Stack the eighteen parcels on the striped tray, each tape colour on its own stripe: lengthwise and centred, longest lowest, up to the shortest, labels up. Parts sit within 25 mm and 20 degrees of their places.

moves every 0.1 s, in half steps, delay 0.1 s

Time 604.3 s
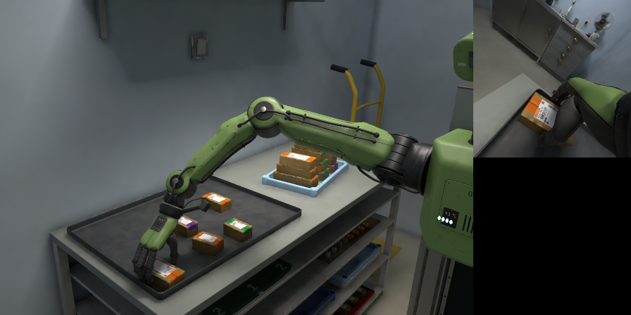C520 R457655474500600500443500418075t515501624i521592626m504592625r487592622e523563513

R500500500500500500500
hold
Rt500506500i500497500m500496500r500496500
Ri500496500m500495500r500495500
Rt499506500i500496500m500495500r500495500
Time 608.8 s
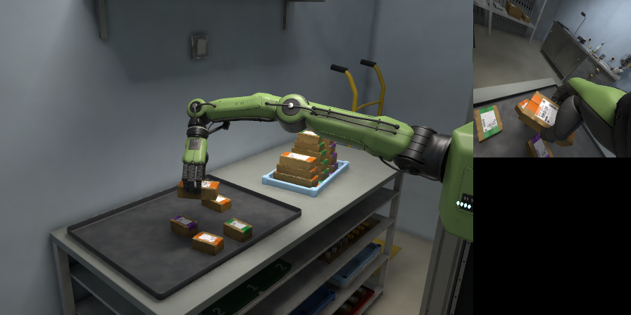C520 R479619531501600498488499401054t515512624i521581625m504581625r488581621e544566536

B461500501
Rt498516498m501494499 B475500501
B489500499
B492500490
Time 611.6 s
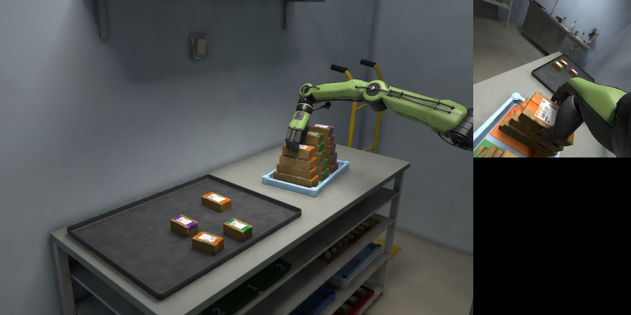C520 R566625639499600498448498414054t515512624i521581625m504581625r488581621e629568617

hold
hold
R500504500
hold
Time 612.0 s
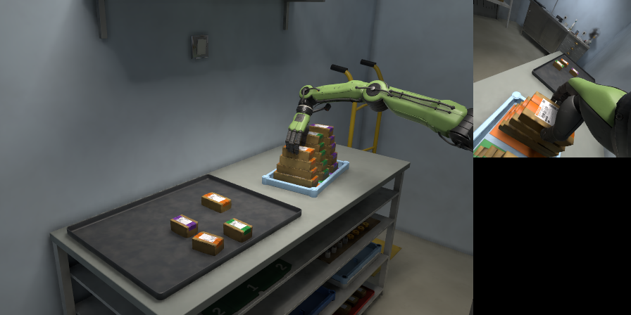C520 R566626638499600499448498414054t515512624i521581625m504581625r488581621e629568617

Rt501512499i499494500m500496499r500498500
Rt500504500i500498500m500498500r500499500
R501502502t500499500i500501500m500501500r500501500
R501498502t500498500i500502500m500502500r500502500
R501496502t500497500i500503500m500503500r500504500
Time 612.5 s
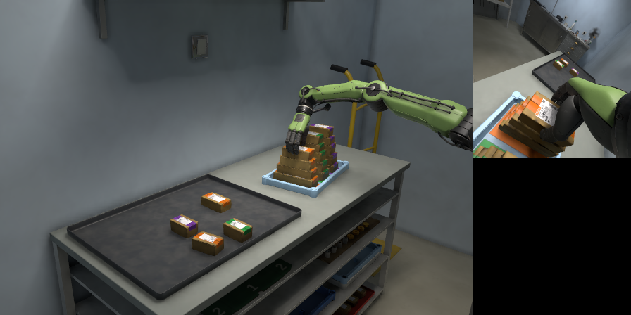C520 R566626638499600499448499414056t515511624i521582625m504582625r488582621e629568617

R500484500t500496500i500504500m500504500r500504500
R502470499499500498500t500492500i500507500m500508500r500508500
R502458499497504495500t500494500m500506500
R503454498493512492500
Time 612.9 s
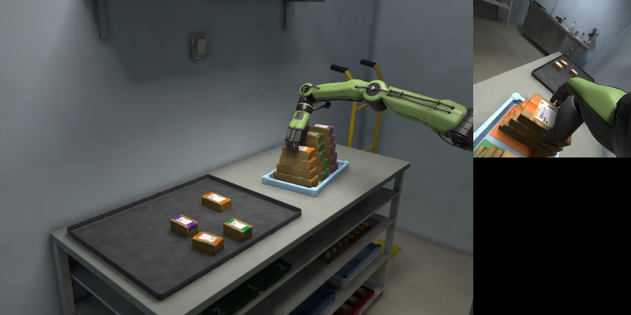C520 R566623639500600498448498414066t515506624i521587625m504587625r488587622e629568616

R506462499491520489500
R509476500489524485500
R509488500489524485500
R507494501490522487500
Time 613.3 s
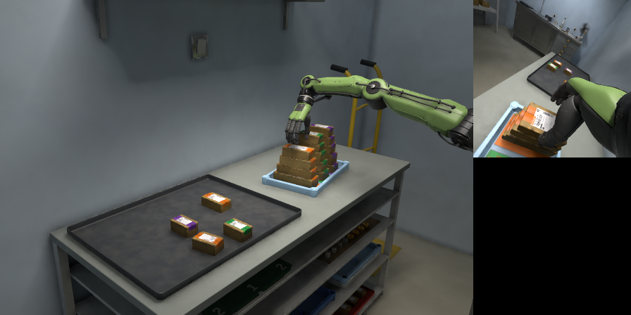C520 R567615638507599492438498422073t515502624i521591625m504591625r488591621e628566616

R504494500491518489500
R504494500494514490500
R503496498496512493500
R502498499497508495500
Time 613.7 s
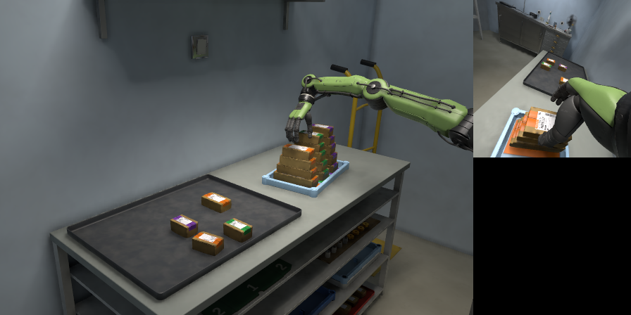C520 R569614638514598484427499431073t515502624i521591625m504591625r488591621e629566616

hold
hold
hold
hold
hold
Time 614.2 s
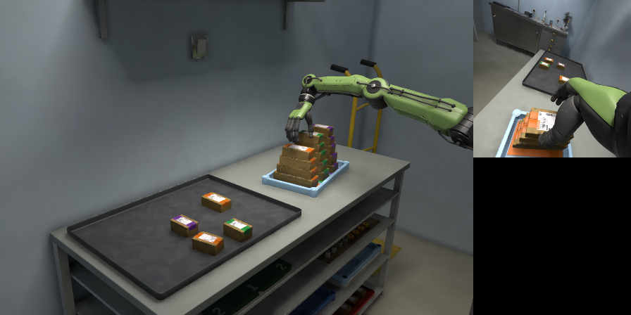C520 R569614638515597482425500434073t515502624i521591625m504591625r488591621e629566616

hold
R499500498
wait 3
B503500501
B511500504
B523500506
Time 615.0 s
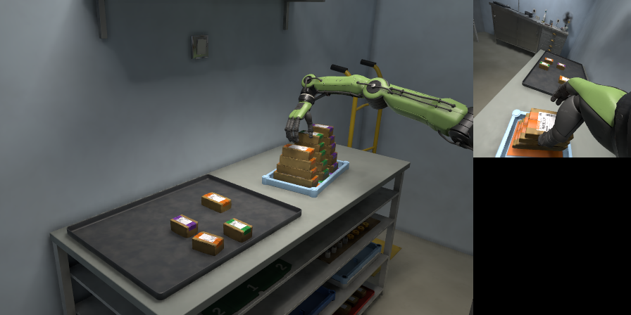C520 R568614638515597482425500434073t515502624i521591625m504591625r488591621e628566616

B535500506
B546500505
B555499508
B561499510
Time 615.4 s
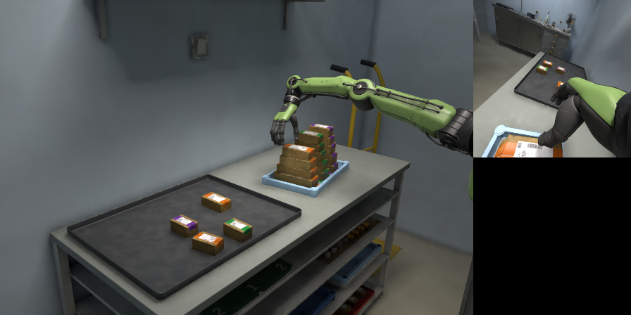C520 R550614626516597483428500430073t515502624i521591625m504591625r488591621e611566607

B564499514
B566499518
B565499518
B562499519
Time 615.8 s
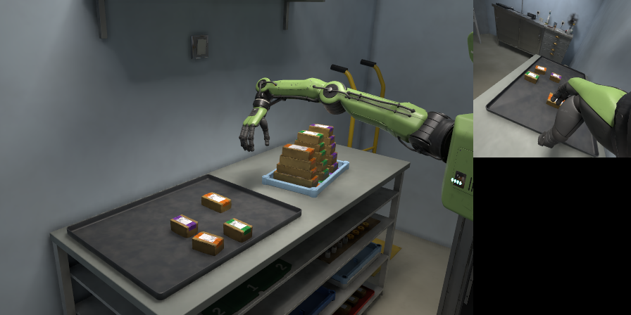C520 R520614608517597484432500427073t515502624i521591625m504591625r488591621e582566592

B556499519
B548499517
B538499515
B526499511
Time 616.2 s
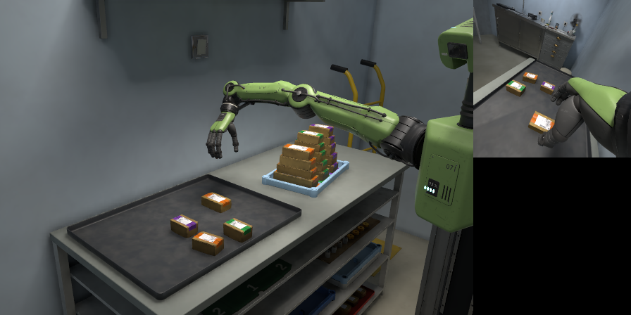C520 R496614591518597485435500424073t515502624i521591625m504591625r488592621e556566577

B514499507
hold
hold
hold
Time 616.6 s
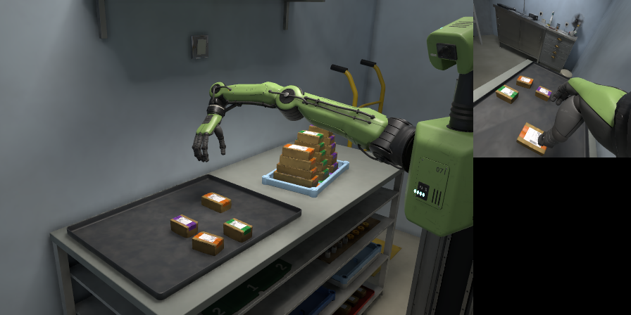C520 R485614583518597485437500422073t515502624i521591625m504591625r488592621e548566571

hold
hold
R500524500t500504500i500498500m500499500r500498500 B500500500
R502550499t500509500i500495500m500498500
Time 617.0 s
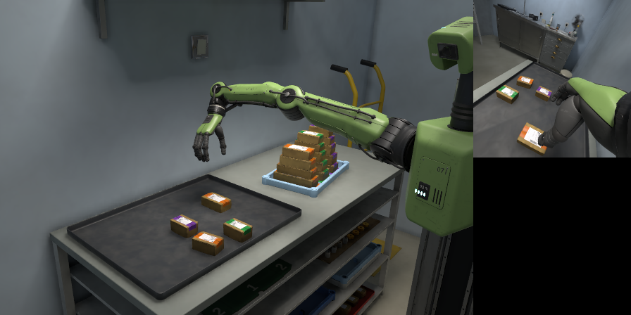C520 R485614583518597485437500422073t515502624i521591625m504591625r488592621e548566571

R502576499501502502500t500504500i500498500m500499500
R502590499502502503500t500498500i500501500
R503592498503502505500i500502500
R505586497504502507500
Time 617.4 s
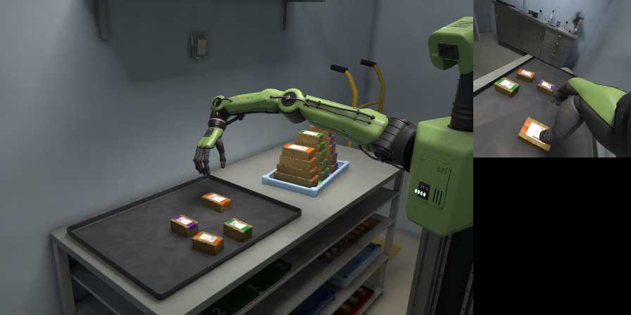C520 R485629583517598486436500423067t515507624i521588625m504589625r488590621e550569574

R505576497505502509500
R505570497507502508500
R503560496508502507500
R503552496508502507500
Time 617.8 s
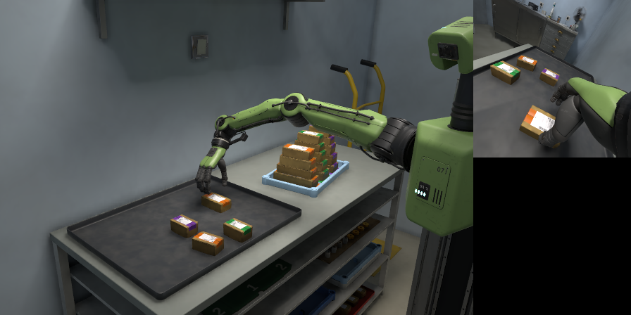C520 R486644582512599488435499424070t515504624i521589625m504590625r488590621e553573577

R503542496506502506500
R503534498505502504500
R503524498503502505500
R501516497502500503500
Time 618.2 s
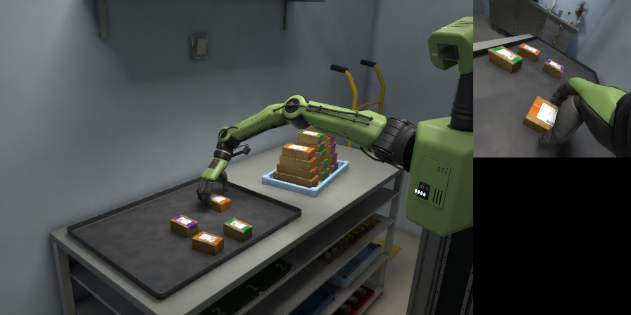C520 R487655582508599493434500425070t515504624i521589625m504590625r488590621e554575579

R501508497
hold
hold
hold
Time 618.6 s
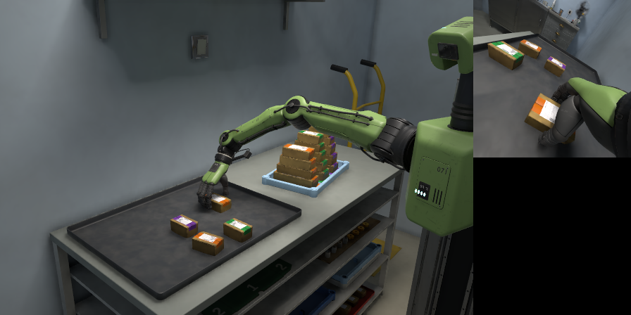C520 R487658581506600494434500425070t515504624i521589625m504590625r488590621e555575579

hold
hold
R499498503
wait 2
R500500500500500500500
hold
Rt500504500i500496500m500496500r500496500
Rt500505500i500495500m500495500r500495500
Rt500505500i500495500m500495500r500495500
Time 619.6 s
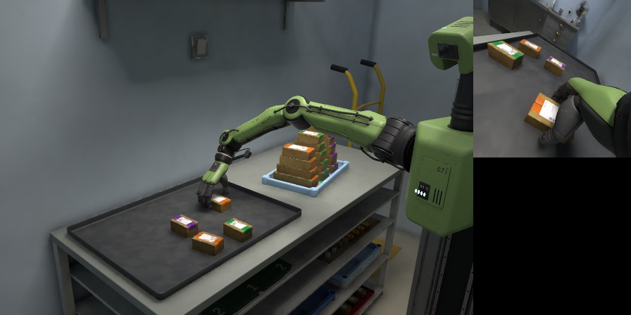C520 R487657582506600495434500425069t515505624i521589625m504589625r488589621e555576579

Rt500505500i500495500m500495500r500495500
Rt500504500i500495500m500495500r500495500
Rt500504500i500495500m500495500r500495500
Rt500504500i500495500m500495500r500495500
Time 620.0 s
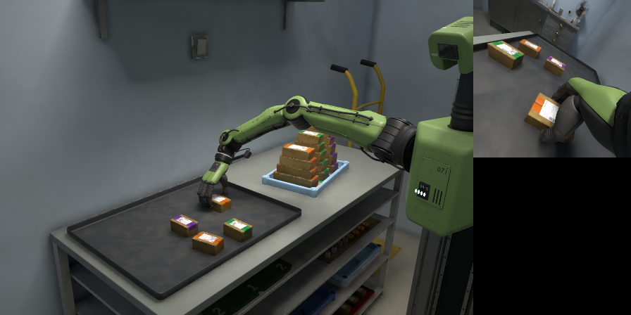C520 R487657582506600495434500425056t515511624i521582625m504582625r488582621e555576579

Rt500499500i500499500m500495500r500495500
Rt500504500i500499500m500499500
Rt500511499i500496499m500499499r500499500
Rt500519498i500492499m500498499r500499500
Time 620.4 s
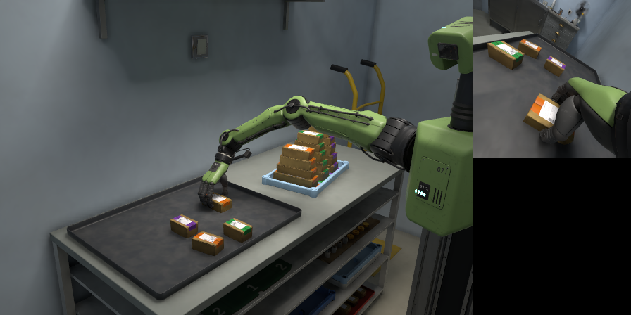C520 R487657582506600495434500425054t516510624i521579625m504578626r488578622e555576579

hold
R502498499t500517498i500490499m500494499
R500486500498500497500
R498470501495498496500
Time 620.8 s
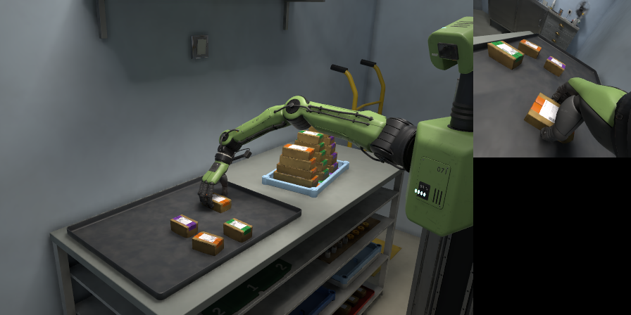C520 R487657582506600494434500425051t516513624i521579625m504579625r488579622e555576579

R497450504493496495500m500495499
R498434508493494495500
R499420519495490496500
R500410525499486498500
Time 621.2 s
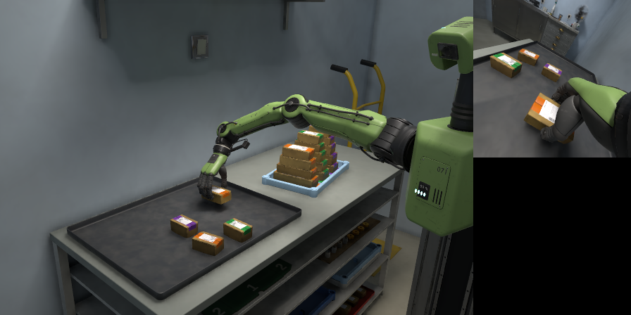C520 R487648583510599490436499423050t516513624i521578625m504579625r488579622e554574578

R504406528501484502500
R508410527502484503500
R512418525503486505500
R513428523503488505500
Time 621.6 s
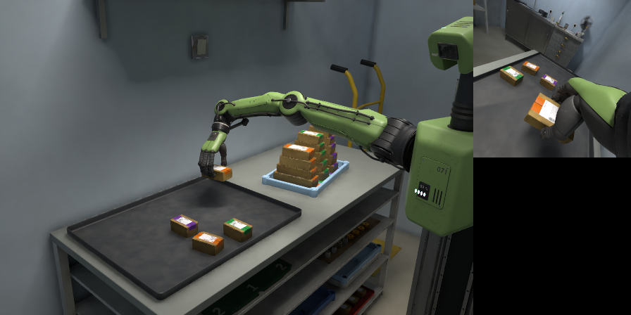C520 R487631588510599491443498418050t515513624i521578625m504579625r488579622e551571575

R511440516502490503500
R510450510502492503500
R510464506501494502500
R507476505503496501500
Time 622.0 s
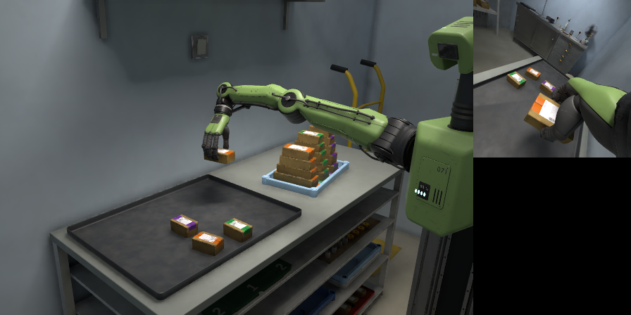C520 R489615593507600494451498413050t515513624i521578625m504579625r488579622e550569574

R504488503
R502496499500498500500
hold
hold
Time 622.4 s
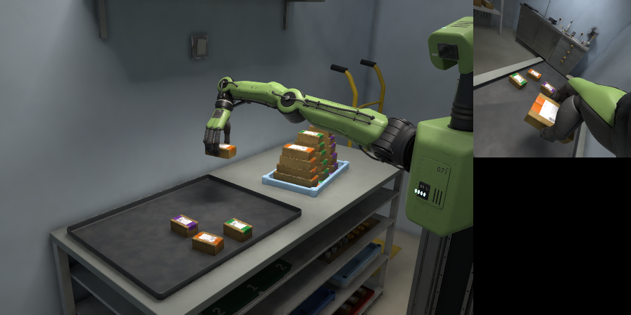C520 R490612594507600495453499412050t515513624i521578625m504579625r488579622e549568573

hold
R500498500 B494500499
B484500498
B471500496
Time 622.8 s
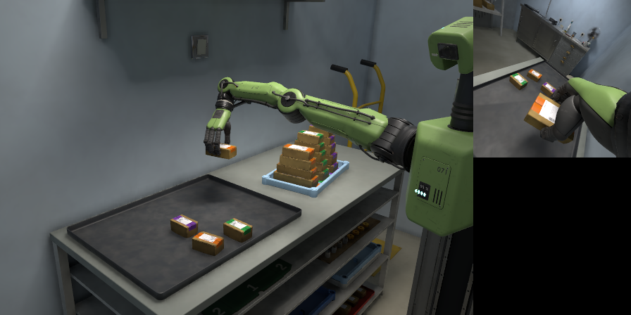C520 R491612593507600495453498412050t515513624i521578625m504579625r488579622e550568573

B460500494
B451500492
B444501492
B438501491
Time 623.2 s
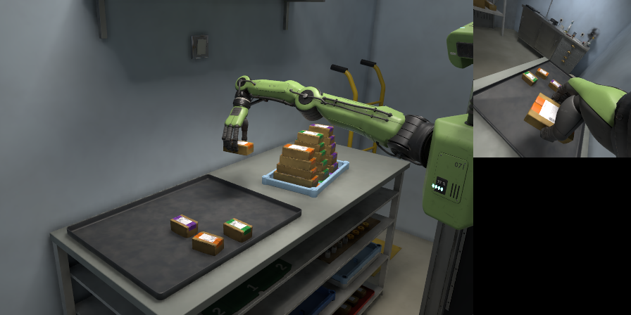C520 R506612603507600495452498412050t515513624i521578625m504579625r488579622e564568582

B434501492
B433500493
B434500493
B437501492
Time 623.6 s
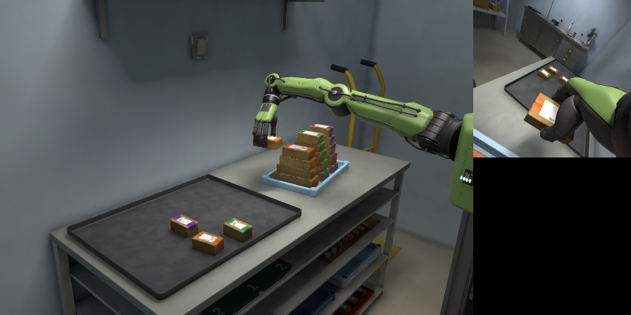C520 R537612622506600494450498413050t515513624i521578625m504579625r488579622e591568597

B442501491
Rt499517498i499491499r500497499 B449500494
B458500497
B469500496
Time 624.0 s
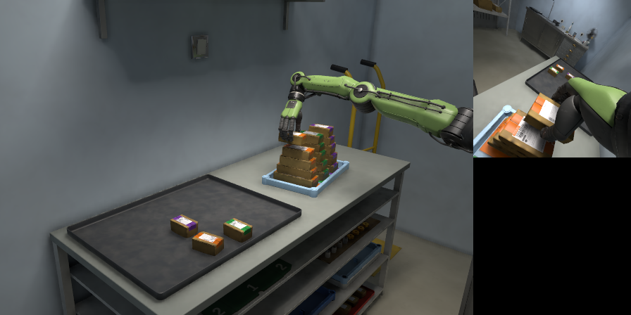C520 R561612636506600494448498415050t515513624i521578625m504579625r488578622e616568611

B480500497
hold
hold
hold
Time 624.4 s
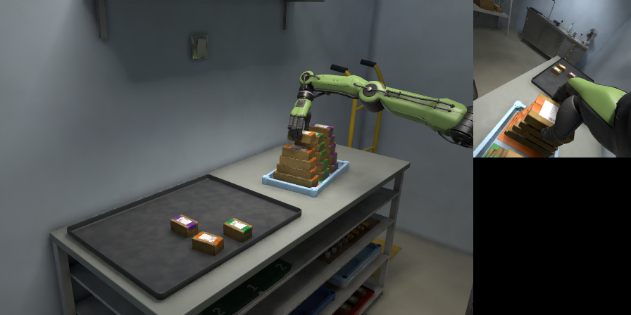C520 R568612640506600494447498415050t515513624i521578625m504579625r488578621e625568615

R499500498
hold
hold
hold
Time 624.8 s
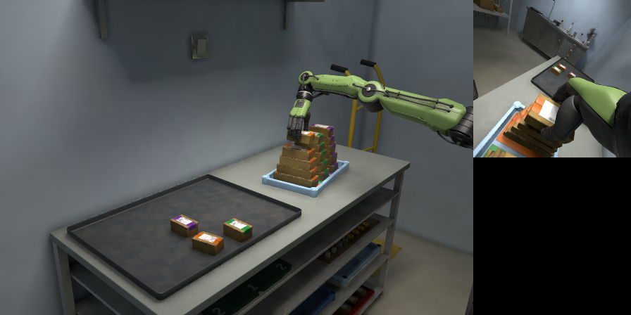C520 R568612639506600494447498415050t515513624i521578625m504579625r488578621e625568615

hold
hold
hold
R494512494
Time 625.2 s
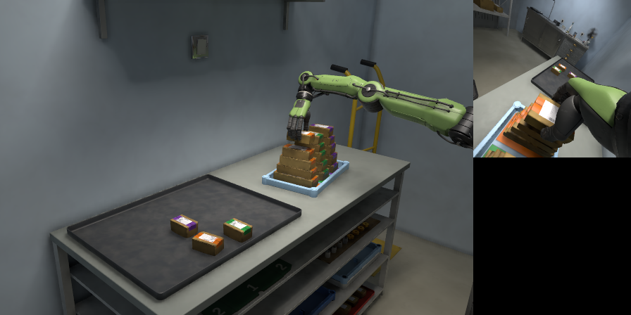C520 R567612639506600494448498415050t515513624i521578625m504579625r488578621e625568615

R488524491500502500500
R492530493
R496528497
R500522500
